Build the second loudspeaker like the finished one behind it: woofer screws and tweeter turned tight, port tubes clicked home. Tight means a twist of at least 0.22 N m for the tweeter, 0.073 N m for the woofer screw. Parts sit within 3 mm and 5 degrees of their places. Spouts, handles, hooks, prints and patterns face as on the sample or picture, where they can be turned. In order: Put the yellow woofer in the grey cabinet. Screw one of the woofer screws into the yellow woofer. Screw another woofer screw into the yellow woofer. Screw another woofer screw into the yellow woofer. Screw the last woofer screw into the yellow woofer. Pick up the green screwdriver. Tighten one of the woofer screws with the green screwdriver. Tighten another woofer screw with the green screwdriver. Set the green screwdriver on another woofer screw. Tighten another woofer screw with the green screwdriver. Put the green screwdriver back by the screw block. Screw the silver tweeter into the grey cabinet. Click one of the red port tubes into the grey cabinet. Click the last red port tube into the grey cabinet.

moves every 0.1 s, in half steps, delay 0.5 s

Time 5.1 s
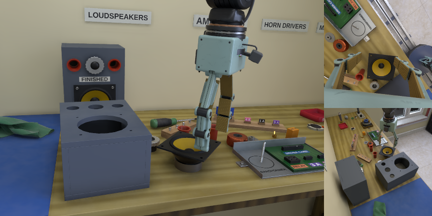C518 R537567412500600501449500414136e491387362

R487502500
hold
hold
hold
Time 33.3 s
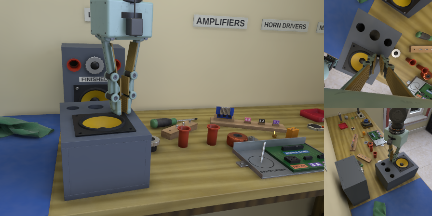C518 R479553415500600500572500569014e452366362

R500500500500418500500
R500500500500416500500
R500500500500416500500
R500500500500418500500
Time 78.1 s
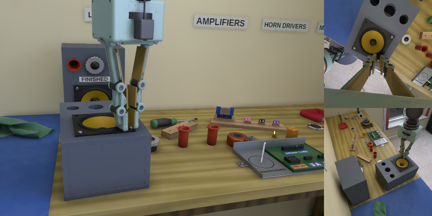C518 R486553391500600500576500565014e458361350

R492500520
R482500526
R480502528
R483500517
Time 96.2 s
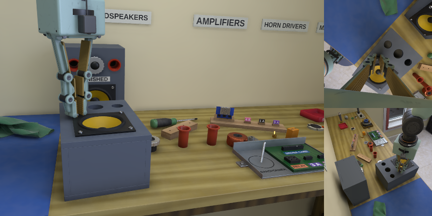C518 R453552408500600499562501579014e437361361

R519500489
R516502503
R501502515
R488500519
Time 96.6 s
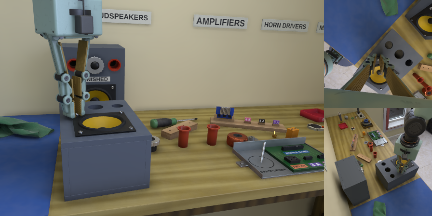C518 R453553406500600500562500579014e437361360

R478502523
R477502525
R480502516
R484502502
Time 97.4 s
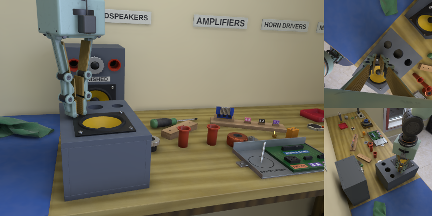C518 R453553408500600499562501579014e437361361

R521502488
R516500503
R503502514
R488500519
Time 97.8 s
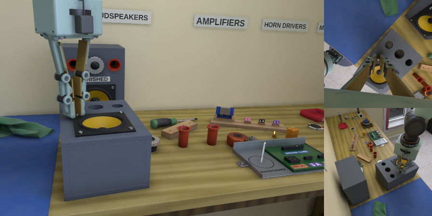C518 R453553406500600500562500579014e437361360

R478500523
R475500524
R480502516
R485500501
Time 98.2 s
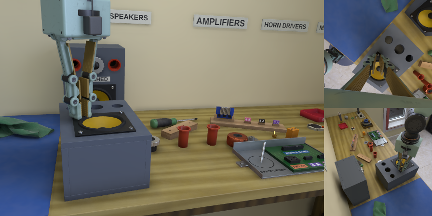C518 R457553404499600500562500579014e440360358

R498500488
R510500481
R523500481
R524500479
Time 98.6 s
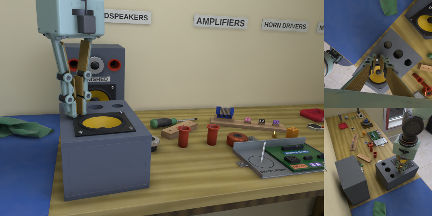C518 R453553408500600499562501579014e437361361

R515496488
R503488501
R490488508
R482496504
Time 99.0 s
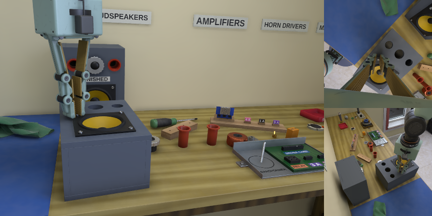C518 R453553406500600501562500579014e437361360

R485504501
R494506500
R498506501
R500506500
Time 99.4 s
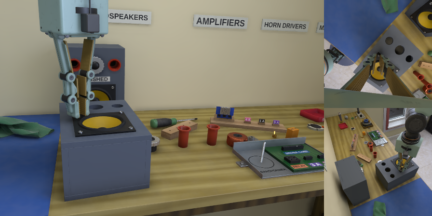C518 R456551404500600500562500579014e439360358

hold
hold
R500496500
R500484500500498500500
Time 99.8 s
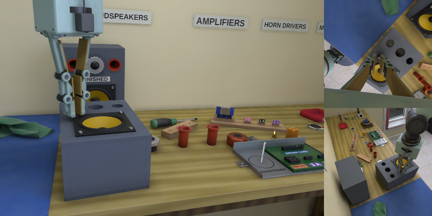C518 R453552405500600500562500579014e437360358

R500474500500488500500
R499468498500478500500
R500462500500466500500
R501456504498454501500
R510462516498442501500
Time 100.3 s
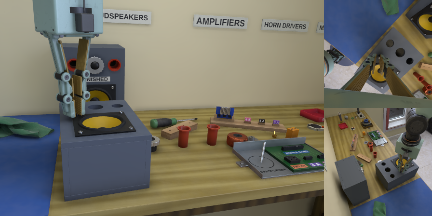C518 R453551405500600500562500579014e437360358

R521478529500434500500
R529492540500426500500
R534498547500422500536
R538506554500422500500
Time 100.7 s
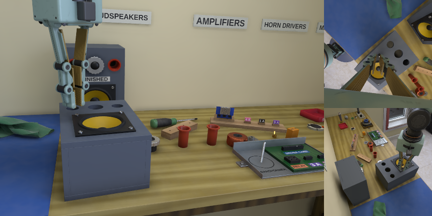C518 R453545405500600500549500587014e435356352

R541508555500422500500
R542510557502422499500
R542514557502422499500
R544514559503420497500
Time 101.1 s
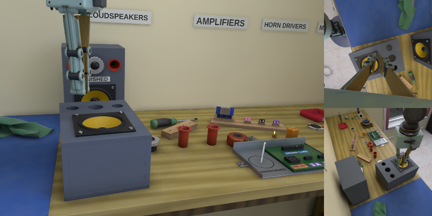C518 R457539410500600500503500600014e435355350

R545516560503420497500
R545518560504422499500
R546520562502422499500
R546520562504422499500
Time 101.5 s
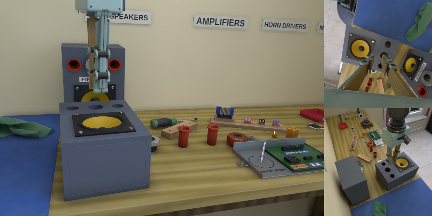C518 R465540422499600499447500585037e441360358

R544518563504422499500
R546520562504422499500
R546522562503422497500
R546522562504422499500
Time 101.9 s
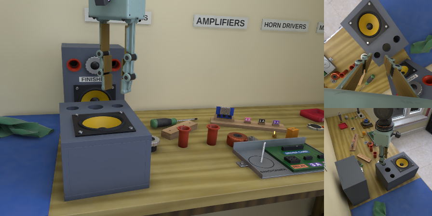C518 R475544434499600499409500541050e447368366

R543520561504422499500
R543524561504422499500
R542524559504420499500
R544524559504420499500
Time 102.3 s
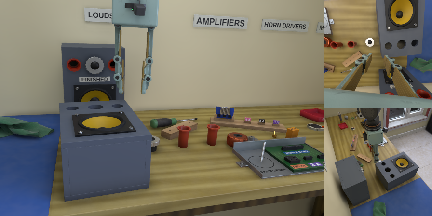C518 R484548448499600499401498484050e453377375

R542526557506422498500
R538528554506422498500
R538530552504422499500
R534534547504424499500
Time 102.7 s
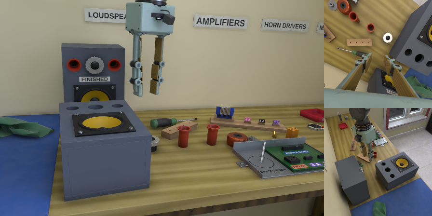C518 R494552461499600498427498432050e459387384

R529538539504428499500
R517542524504438499500
R508544510504446499500
R501542502504456499500
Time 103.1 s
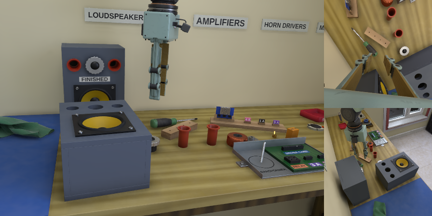C518 R503558473499600499478498403050e464398392

R500534500504468499500
R498526501503482497500
R499520498
R498510501
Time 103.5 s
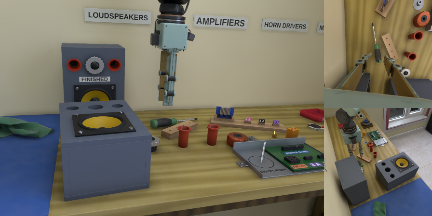C518 R509565481499600498530499405050e468410398

R500504500
hold
hold
hold
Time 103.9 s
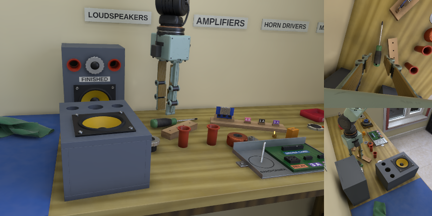C518 R509573481500600500553500415050e469413400

hold
hold
R500510500
R497520499
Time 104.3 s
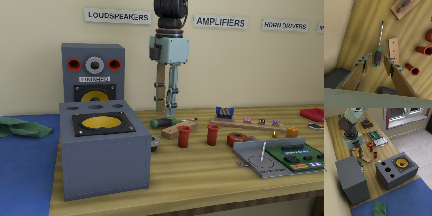C518 R509575481500600500553500415050e469414400

R497528499
R497530499
R499534498
R499534498
R500524500500502500500
R500516500
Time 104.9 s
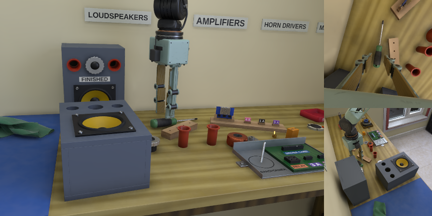C518 R509577481500600500553500415050e469415401

R500510500
hold
hold
R500500500500500500480
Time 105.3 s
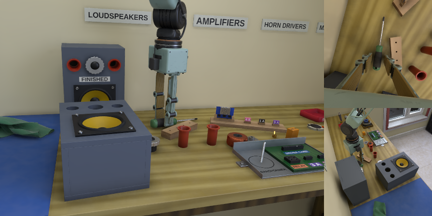C518 R508584481500600500553500415050e470419403

hold
hold
hold
hold
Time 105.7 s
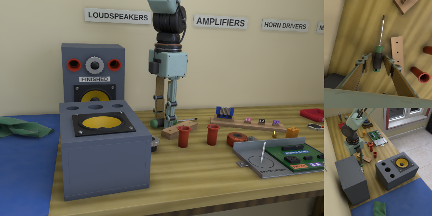C518 R508586481500600500552500415050e471420404

hold
hold
hold
R500492500
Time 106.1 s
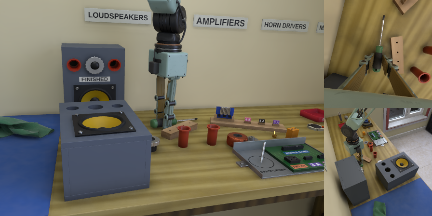C518 R508586481500600500552500415033e471420404

R498482501
R497464497501500502500
R493450492
R483432481498504505500
R470422468494508508500
R460412455493510511500
R451408447491512512500
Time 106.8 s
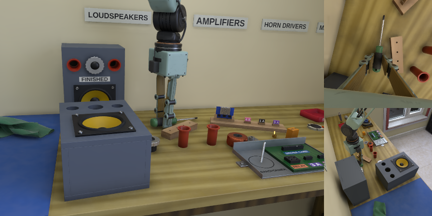C518 R508584481500600500552500415032e470419403

R448404442492512513500
R446406443491512516500
R442408440489512517500
R438418439488510519500
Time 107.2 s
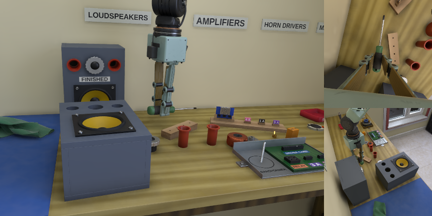C518 R505571477497600499550501413032e468409398

R428432435488506521500
R418446432489504523500
R409458429487502524500
R404464428486500526500
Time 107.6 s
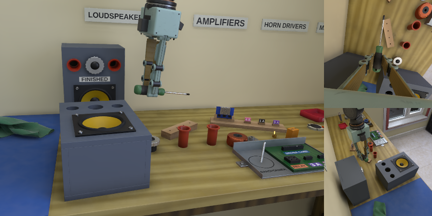C518 R494551466490599497542502409032e463392387

R404468428487498528500
R404468428487498528500
R404468428487500528500
R402468427487500528500
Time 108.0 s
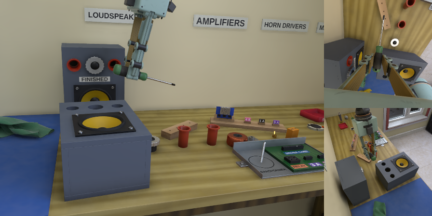C518 R479537452478597493536502407032e458379376

R405468430489500527500
R413472434489498527500
R432484446489498527500
R455498463488500526500
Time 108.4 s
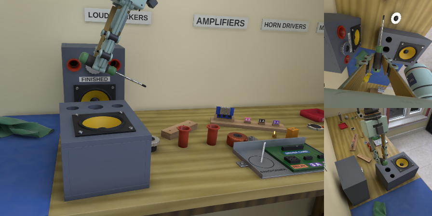C518 R459530437462592486536501407032e453372370

R478508480488500521500
R495512493493498515500
R502510499
R502504499499500503500
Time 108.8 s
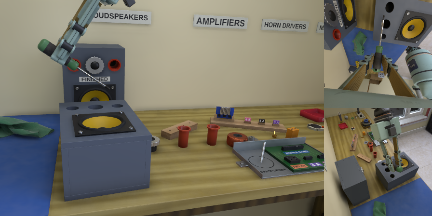C518 R439523422448583481536501407032e450367365

hold
hold
R505506502
R510512505
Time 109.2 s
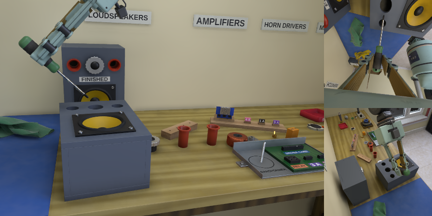C518 R433524417437573475537500407032e453372369

R520524508
R527530510
R533536514
R535534515502502495500
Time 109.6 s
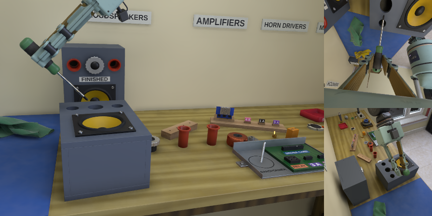C518 R433524417436572475536500407032e454373370

R538522516506502487500
R541506515509500478500
R544488516514500463500
R547474519519500453500
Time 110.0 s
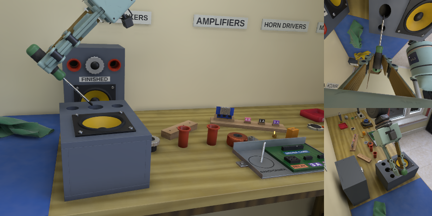C518 R437529418436572475537500407032e458377373

R547466517521498446500
R550470520521498446500
R550474520519500446500
R549474519518500449500
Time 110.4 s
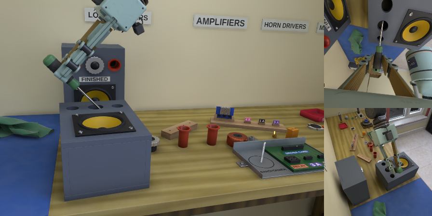C518 R445534421440576477536500407033e461379374

R538472518515498459500
R526464514512498468500
R515454507508500480500
R504446501505498490494
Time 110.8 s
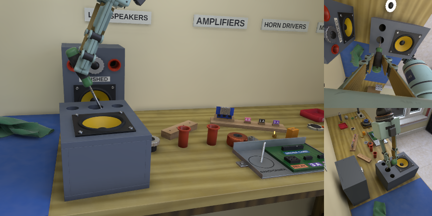C518 R455529425468594488536500407032e448364361

R497444492503490497500
R489454481502480499500
R482478466500468500500
R476490456498458501500
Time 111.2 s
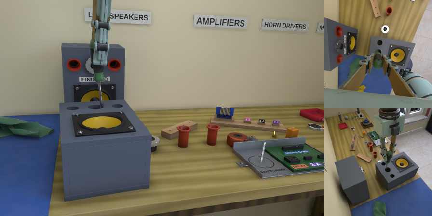C518 R464523429496600498536500407032e437356352

R474494452498454501500
R474496456498456501500
R479500465496466501500
R487498477496478501500
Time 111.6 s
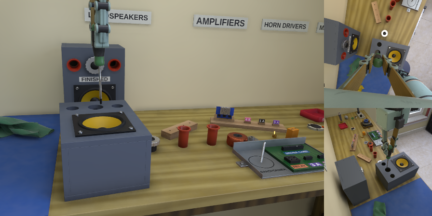C518 R463513427500600501543501410031e433351343

R494500489498490501500
hold
R500500500
R500500500498500501500
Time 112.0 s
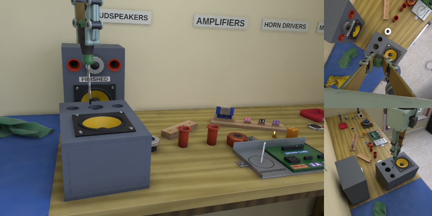C518 R458512418500600501570501428031e429346335

hold
hold
hold
hold
